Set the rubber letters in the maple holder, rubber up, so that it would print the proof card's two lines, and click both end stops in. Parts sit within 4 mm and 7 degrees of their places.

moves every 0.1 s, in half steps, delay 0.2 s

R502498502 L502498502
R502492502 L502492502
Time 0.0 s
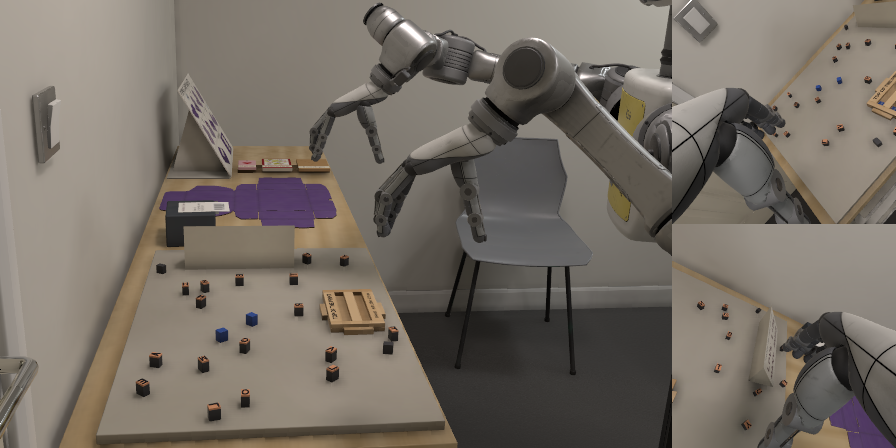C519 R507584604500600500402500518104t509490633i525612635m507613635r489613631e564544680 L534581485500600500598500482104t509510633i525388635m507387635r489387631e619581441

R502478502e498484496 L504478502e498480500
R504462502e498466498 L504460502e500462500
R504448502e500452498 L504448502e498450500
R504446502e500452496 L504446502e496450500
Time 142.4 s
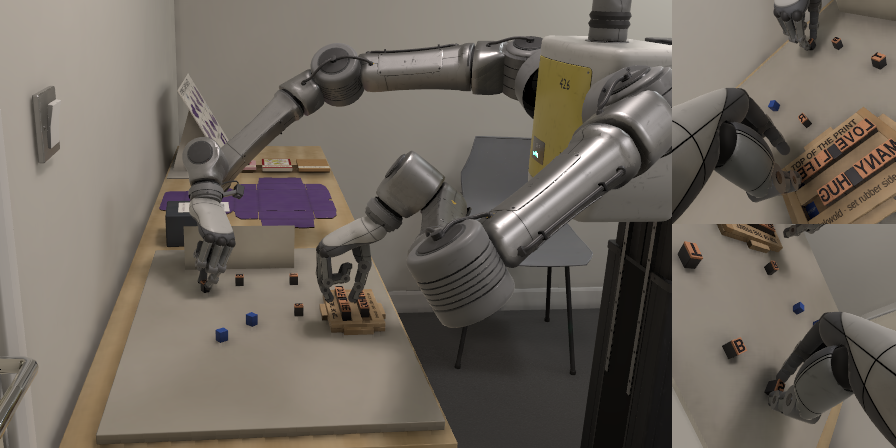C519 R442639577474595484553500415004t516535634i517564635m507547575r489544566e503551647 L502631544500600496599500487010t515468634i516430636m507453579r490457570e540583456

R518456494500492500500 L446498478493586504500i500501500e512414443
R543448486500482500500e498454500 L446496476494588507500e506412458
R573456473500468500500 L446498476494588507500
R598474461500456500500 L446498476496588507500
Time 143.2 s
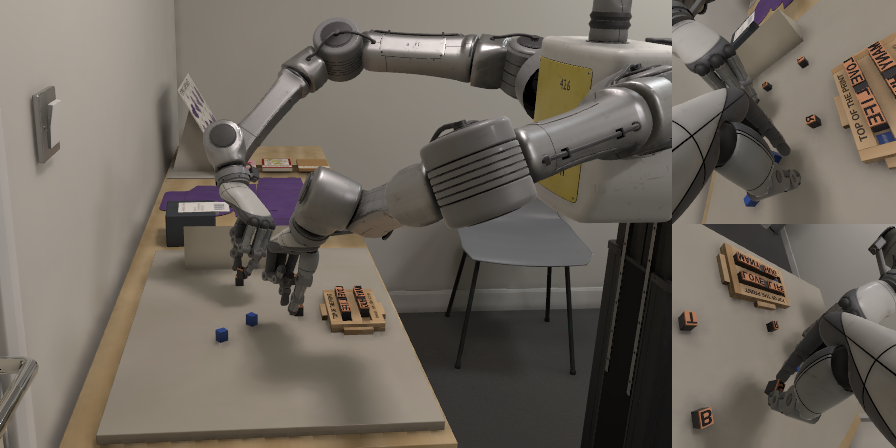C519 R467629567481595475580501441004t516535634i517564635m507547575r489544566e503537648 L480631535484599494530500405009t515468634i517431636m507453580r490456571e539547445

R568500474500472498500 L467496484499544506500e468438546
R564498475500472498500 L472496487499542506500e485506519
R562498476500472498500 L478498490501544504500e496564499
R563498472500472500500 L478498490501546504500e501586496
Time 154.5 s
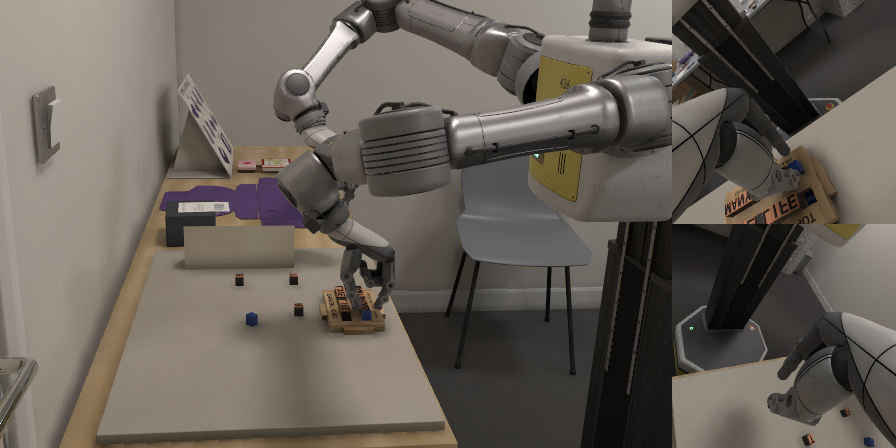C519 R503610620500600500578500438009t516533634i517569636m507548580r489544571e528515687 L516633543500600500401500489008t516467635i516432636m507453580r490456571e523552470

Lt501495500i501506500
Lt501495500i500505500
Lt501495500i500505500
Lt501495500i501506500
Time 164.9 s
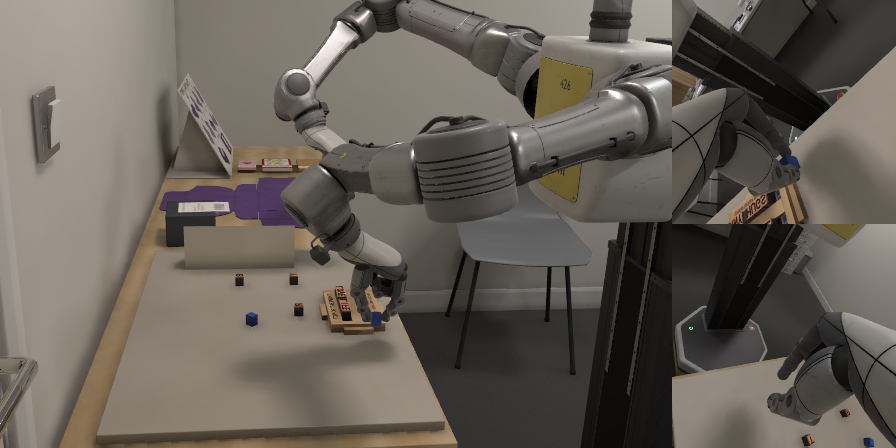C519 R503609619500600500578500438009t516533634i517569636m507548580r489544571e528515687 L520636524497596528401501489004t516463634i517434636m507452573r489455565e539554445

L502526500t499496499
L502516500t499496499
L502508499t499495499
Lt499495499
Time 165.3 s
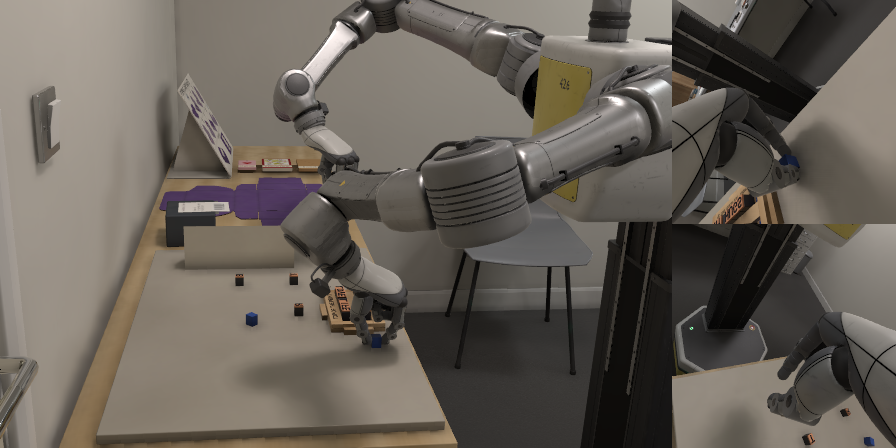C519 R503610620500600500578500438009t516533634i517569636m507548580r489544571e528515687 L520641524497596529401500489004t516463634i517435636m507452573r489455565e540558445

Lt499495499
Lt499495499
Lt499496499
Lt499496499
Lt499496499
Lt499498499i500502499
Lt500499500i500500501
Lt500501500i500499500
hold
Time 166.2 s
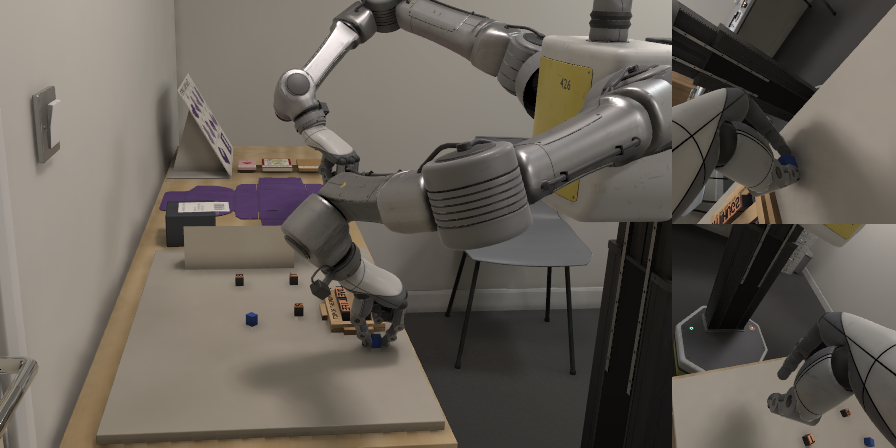C519 R503609620500600500578500438009t516533634i517569636m507548580r489544571e528515687 L520641524497596529401500489004t516464634i517435636m507452574r489455565e540558445

Lt500501500i500498500
Li500498500
Lt499506500i499494500
Lt499507500i499493500m500500502r500501503
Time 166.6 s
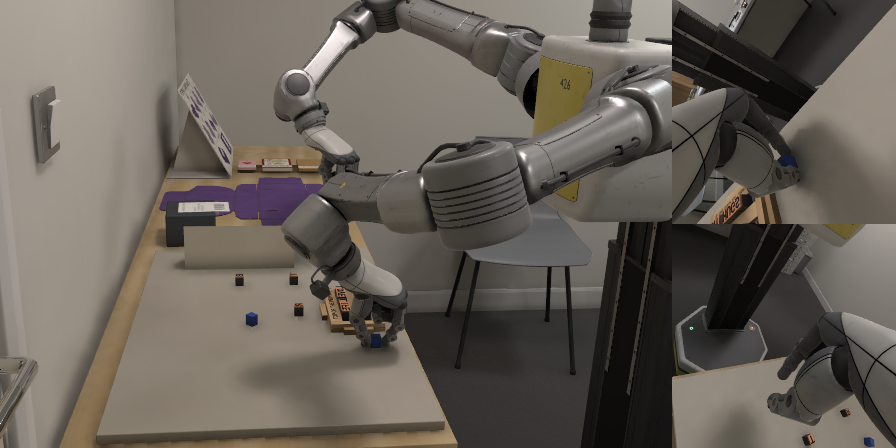C519 R503609620500600500578500438009t516533634i517569636m507548580r489544571e528515687 L519641524497596529401500489005t516465634i517434635m507452574r489455565e540558445

Lt499507500i499493500m500501504r500501504
Lt499506500i500494500m500501504r500501504
L502496500m499501504r500500503
L502484500t500502500m499500503
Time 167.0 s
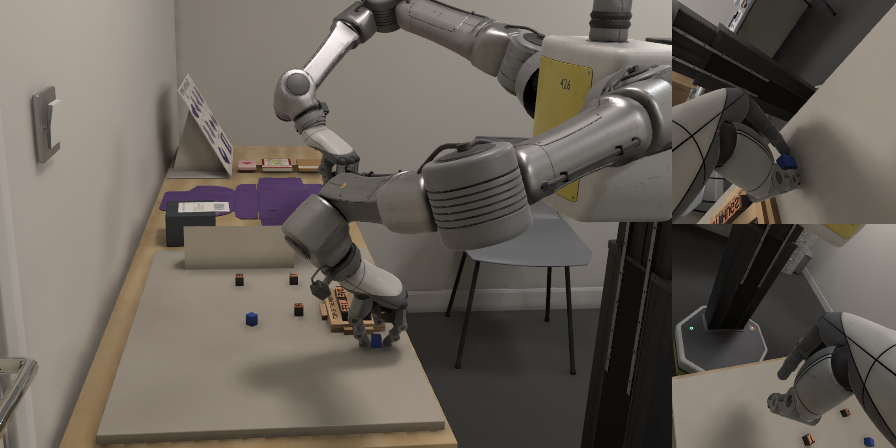C519 R503609620500600500578500438009t516533634i517569636m507548580r489544571e528515687 L520641524497596529401500489012t515469634i516429635m507453577r489456569e540558445

L502468500496500499500t500498500i500500501
L503452503492500500500t500494499i500504499m500500498r500500498
L500456506482500500500t500499500i500501500m500499500r500500501
L500472510466500498500t500500501i500502500m500500501r500500501e458468545
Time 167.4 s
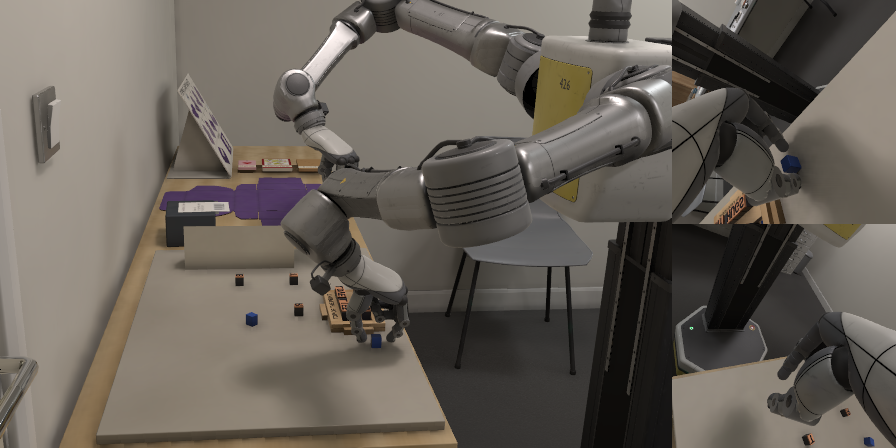C519 R503609619500600500578500438009t516533634i517569636m507548580r489544571e528515687 L520636524497596526401500489013t515470634i517427635m507453579r489456570e540555445

L499488512462500495500t500499500i500501500m500500501r500500501e450478560
L500496510468500496500t500497499i500504499m500500498r500500497e457482555
L502498507480500497500t500501500i500502500m500500501r500501500e475496535
Lt500498500i500502500m500500501r500501500
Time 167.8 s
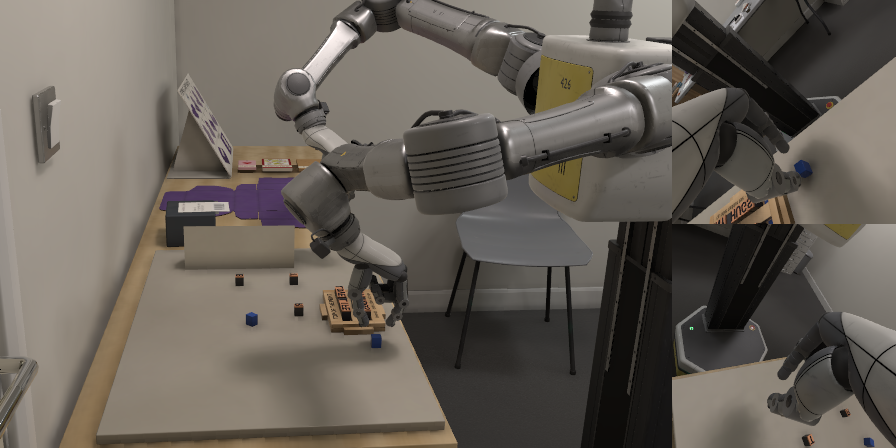C519 R503610620500600500578500438009t516533634i517569636m507548580r489544571e528515687 L519632525500600506401500489012t515468634i517428635m507453580r489456571e532550454

Lt500497500m500500498r500500499
Lt500501500i500499500m500499500r500499501
Li499499500m500500501
L502504499500502500500
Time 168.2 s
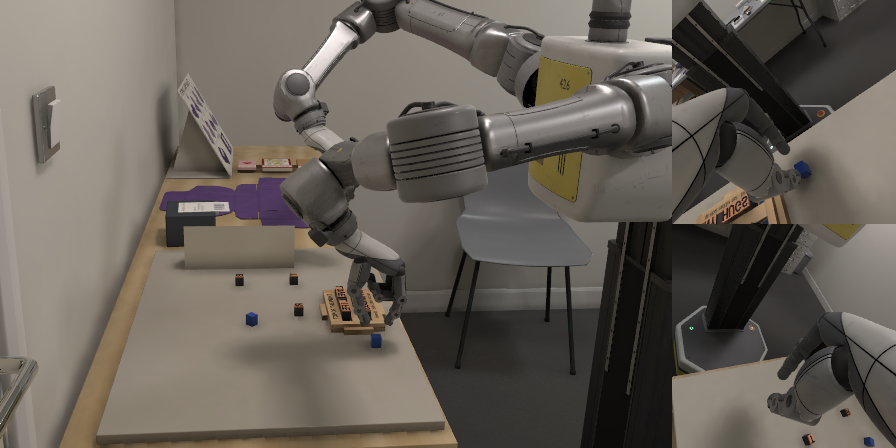C519 R503609620500600500578500438009t516533634i517569636m507548580r489544571e528515687 L520632525500600500401500489009t516466634i517430635m507453578r489457570e531550456

L505512497
L505522497500504500500
L505534497
L502532499
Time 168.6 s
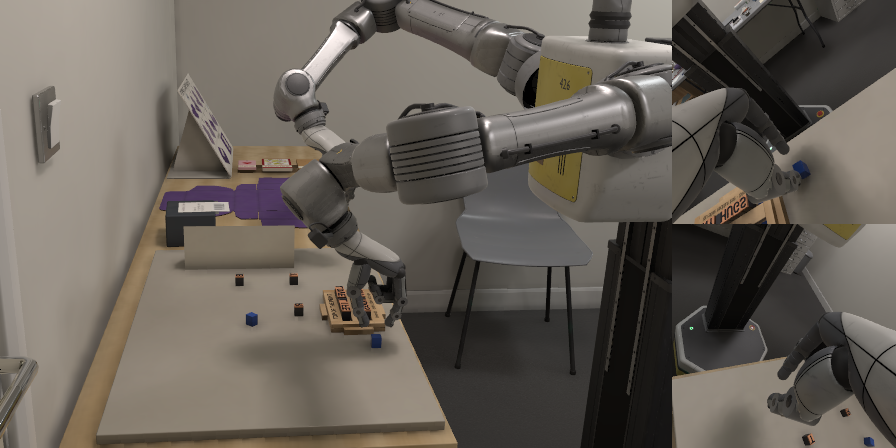C519 R503609620500600500578500438009t516533634i517569636m507548580r489544571e528515687 L520635525500600500400500491012t515469634i516429635m507453580r489456571e530551456

L502518499
hold
hold
hold
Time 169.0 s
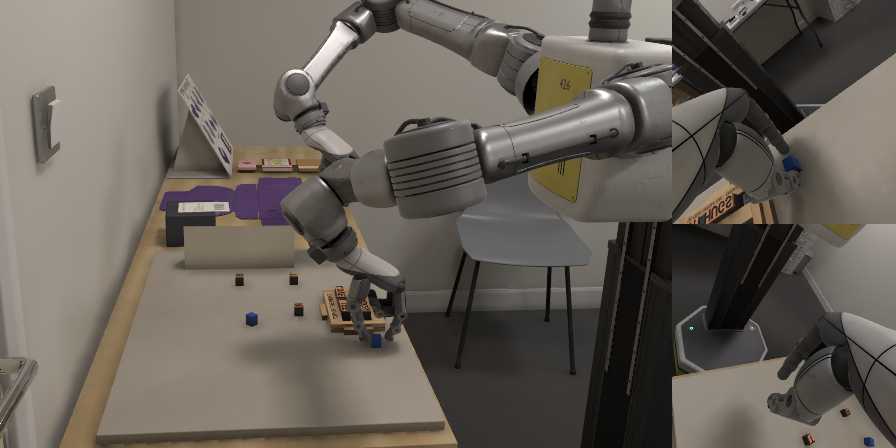C519 R503610620500600500578500438009t516533634i517569636m507548580r489544571e528515687 L520639525501600500400501491012t515469634i516429635m507453580r489456571e530554457

Lt500497500i500502500
Lt500496500i500503500
Li500504500
Lt500497500i500504500
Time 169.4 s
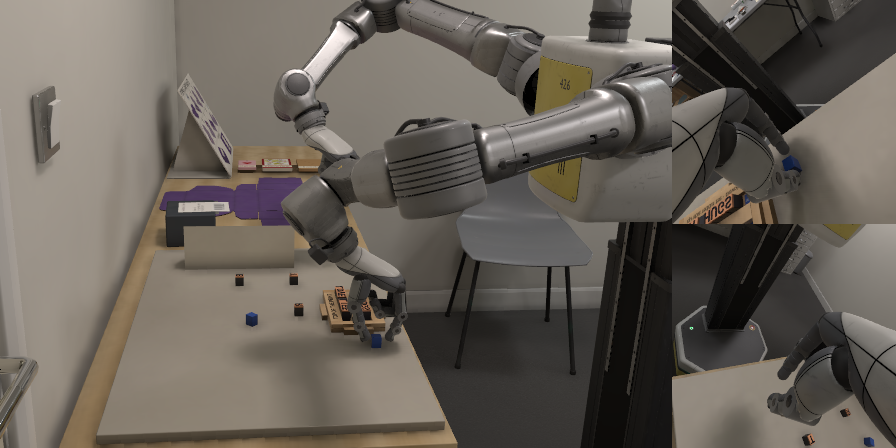C519 R503609620500600500578500438009t516533634i517569636m507548580r489544571e528515687 L520639525500600500400500491009t516467634i516430635m507453580r489456571e530554457

Lt500497500i500504500
Lt500497500i500504500
Lt500501500i500499500
Lt500497499i501503499m500500499r500500499
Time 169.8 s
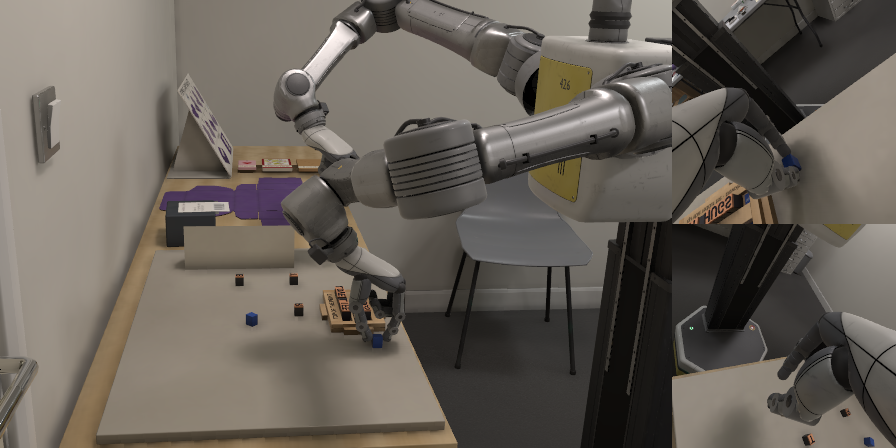C519 R503609620500600500578500438009t516533634i517569636m507548580r489544571e528515687 L520639525500600500400500491004t516464634i517434636m507453580r489456571e530554457

L502492499m500500497r500500497
L502476499t500496499i500504499m500500496
L497458505r500500497e495474503
L490446516500498500500m500500497r500500497e489464512
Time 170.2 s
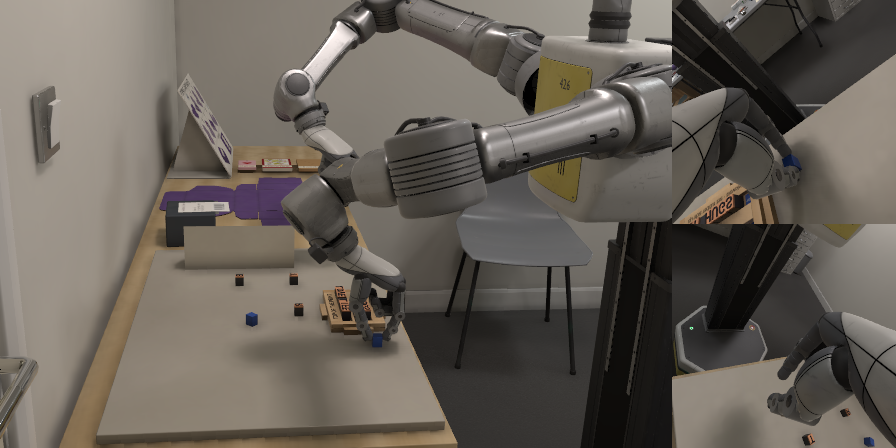C519 R503610620500600500578500438009t516533634i517569636m507548580r489544571e528515687 L520636525500600500400500491004t516464634i517435635m507453577r489456569e531553456

L476452539r500499497
L457472564500496500500
L451494572
L460504560
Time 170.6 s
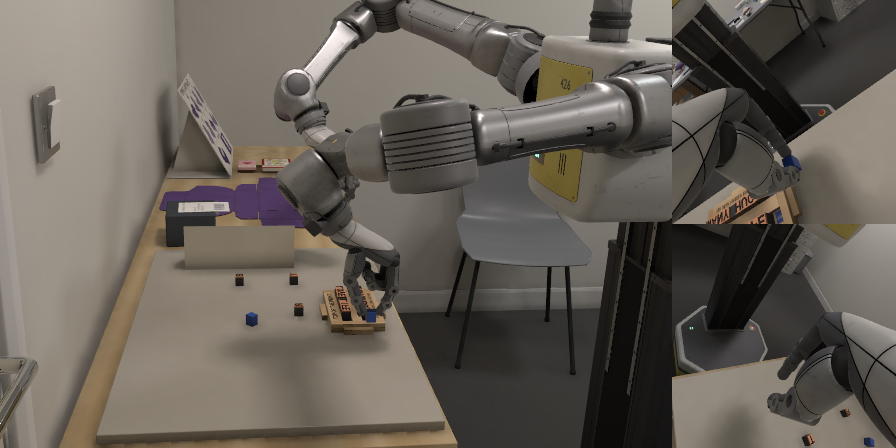C519 R503609620500600500578500438009t516533634i517569636m507548580r489544571e528515687 L515628533500600500401500490004t516464634i517435635m507453575r489455565e526548463

L476508537
L492510515
L502510500
hold
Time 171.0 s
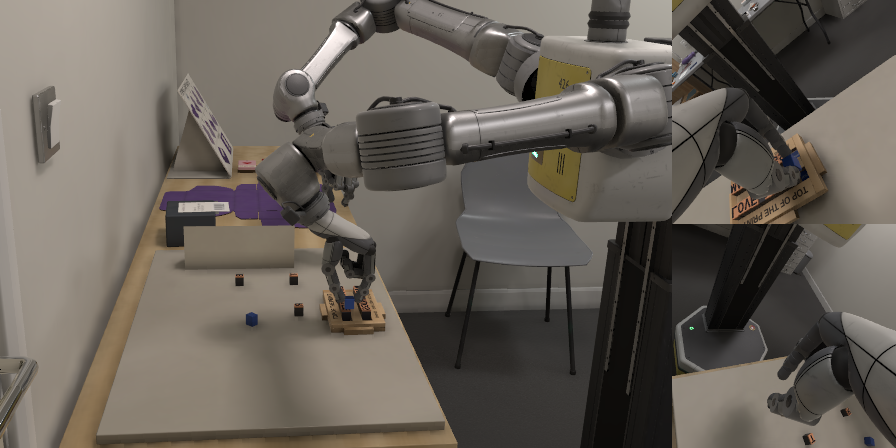C519 R503610620500600500578500438009t516533634i517569636m507548580r489544571e528515687 L508630542501600500401501489004t516464634i517435635m507453574r489455565e522551472

hold
hold
L500506498
L499514498e499508506
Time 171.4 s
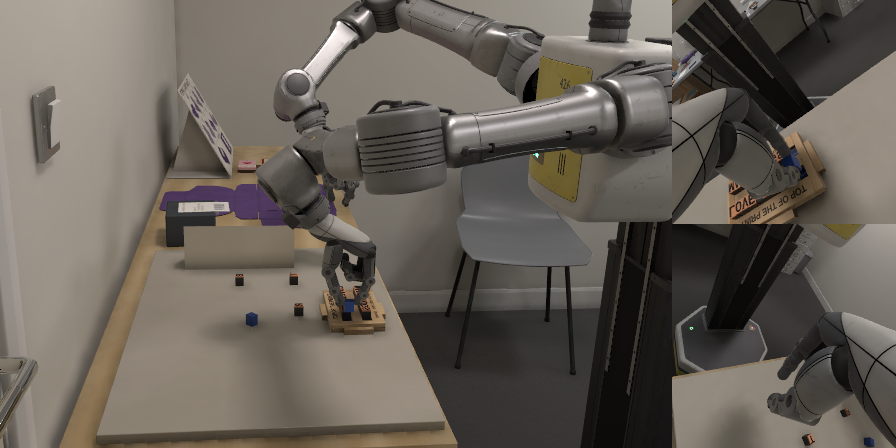C519 R503610620500600500578500438009t516533634i517569636m507548580r489544571e528515687 L508631542500600500401500489004t516464634i517435635m507453574r489455565e522552472

L499516498500498500500e499508506
L500512500e499508506
L501508502e499506506
L503504503
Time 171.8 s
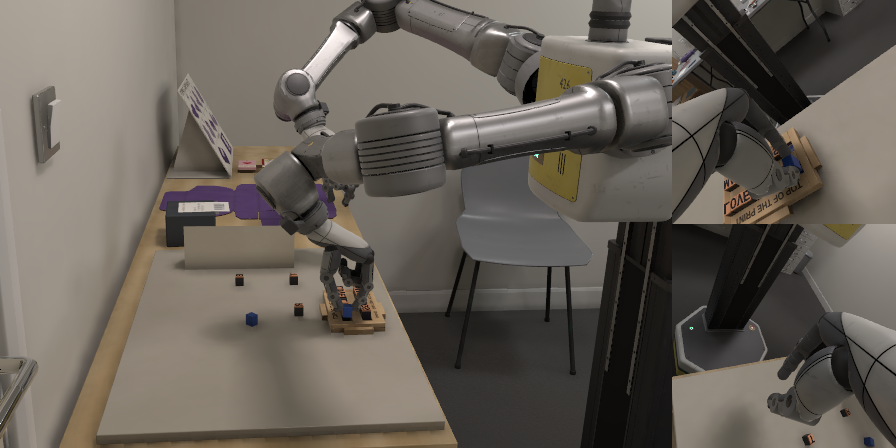C519 R503610620500600500578500438009t516533634i517569636m507548580r489544571e528515687 L508634541500600500401500488004t516464634i517435635m507453574r489455565e522553472

L501504502
L502508500
L502510499
L503510497
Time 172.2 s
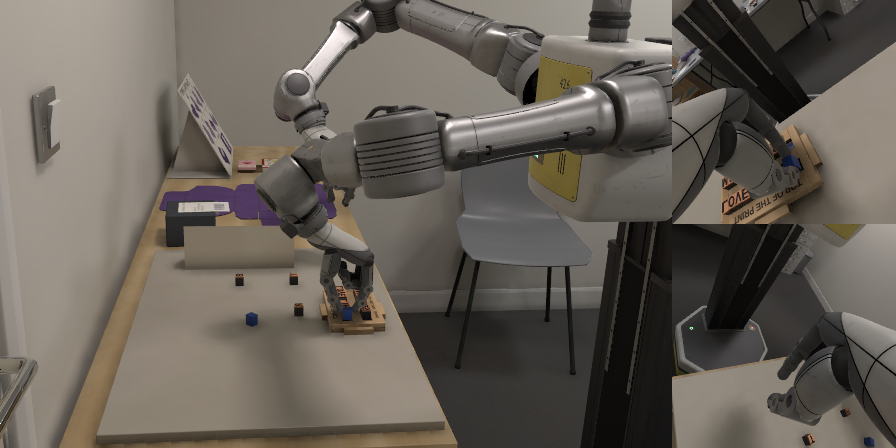C519 R503610620500600500578500438009t516533634i517569636m507548580r489544571e528515687 L508636542500600500401500488004t516464634i517435635m507453574r489455565e522554473

hold
hold
hold
Lt500498500i500501500
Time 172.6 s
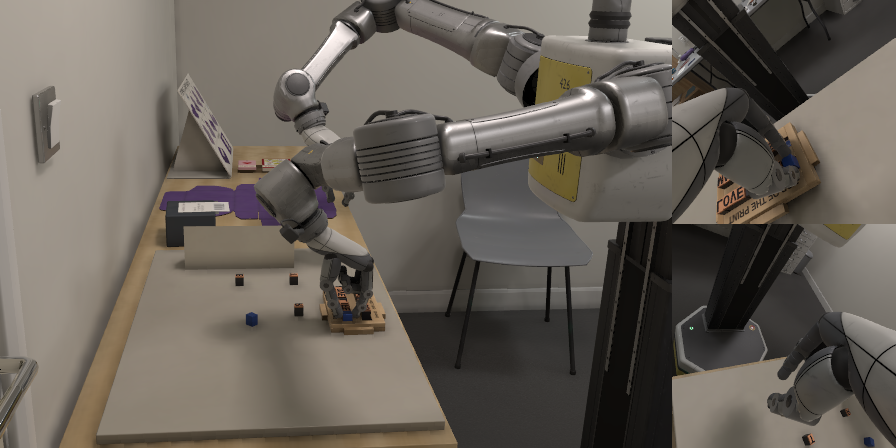C519 R503609620500600500578500438009t516533634i517569636m507548580r489544571e528515687 L508637542500600500401500488004t516464634i517435635m507453574r489455565e522555473

Lt500499500i500501500
Lt500501500i500499500
hold
Lt500501500i500499500
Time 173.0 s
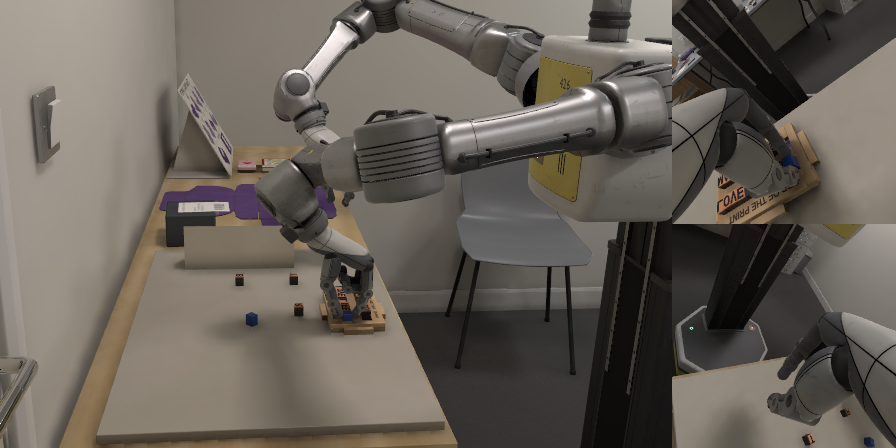C519 R503610620500600500578500438009t516533634i517569636m507548580r489544571e528515687 L508637542500600500401500488005t516465634i517434635m507453574r489455565e522555473

Lt500501500i500498500
Lt500501500
Lt500501500m500500501r500500501
L502496499t500501500m500500502r500501503
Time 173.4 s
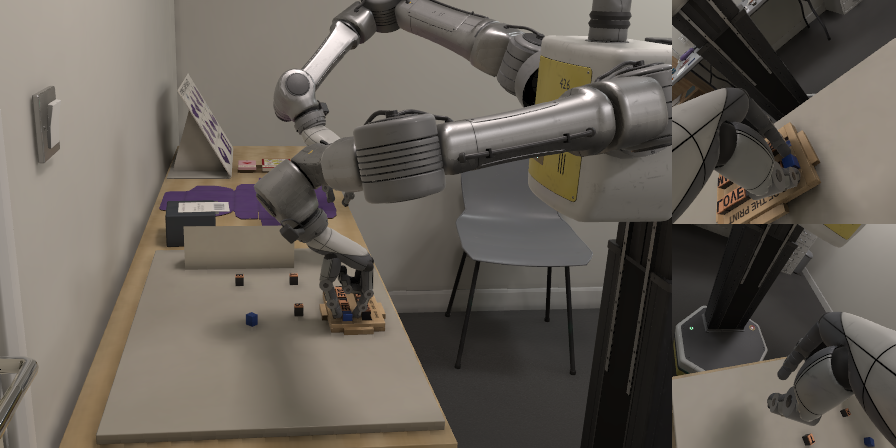C519 R503610620500600500578500438009t516533634i517569636m507548580r489544571e528515687 L508637542500600500401500488007t516466634i517433635m507453574r489455565e522555473

L502490499t500501500m500501503r500501504
L502484499t500501500i500499500m500501503r500501504
L502480499t500501500i499499500m500500502
L502482499m500499502
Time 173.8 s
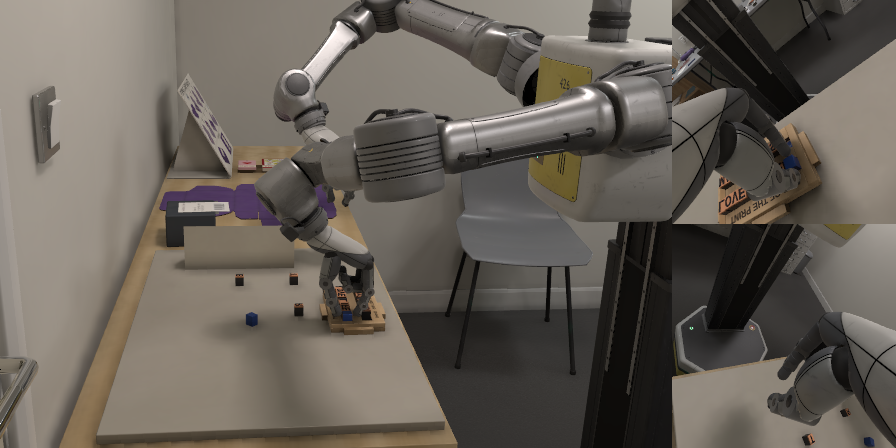C519 R503610620500600500578500438009t516533634i517569636m507548580r489544571e528515687 L508635542500600500401500488008t516467634i517431635m507454578r489456570e522554473

Lr500500501
L505496497m500499502
hold
L502498499
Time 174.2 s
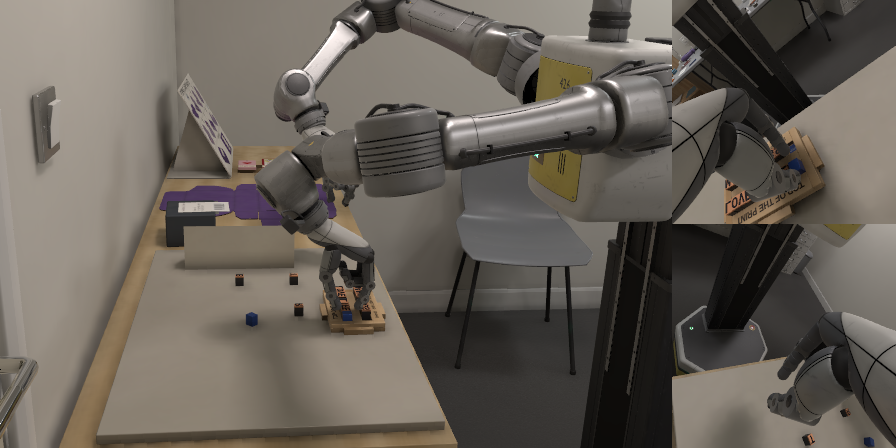C519 R503610620500600500578500438009t516533634i517569636m507548580r489544571e528515687 L508633542500600500401500488010t516468634i516431635m507453580r489457571e522553472

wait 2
Lt500497500i500503500
Lt501496500i501505500
Lt501496500i501505500
Lt501496500i501505500
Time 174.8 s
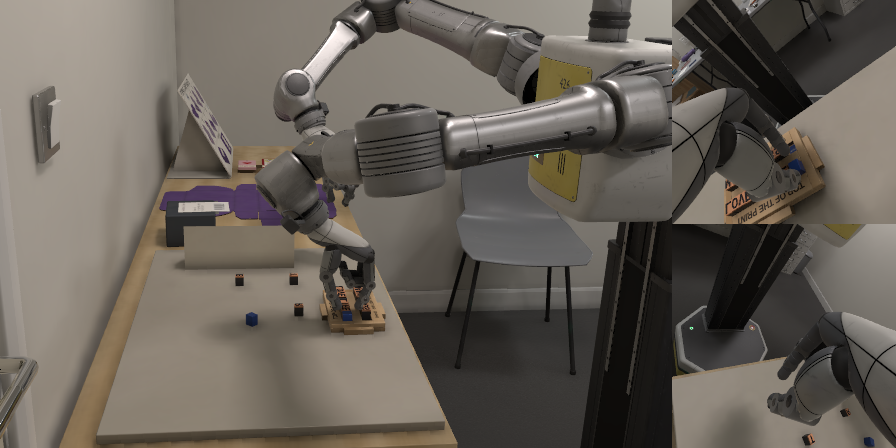C519 R503610620500600500578500438009t516533634i517569636m507548580r489544571e528515687 L508633542500600500401500488007t516466634i516432635m507453580r489456571e522553472

Lt500496500i500505500
Lt500496500i500505500
Lt500496500i500505500
Lt501496500i501505500
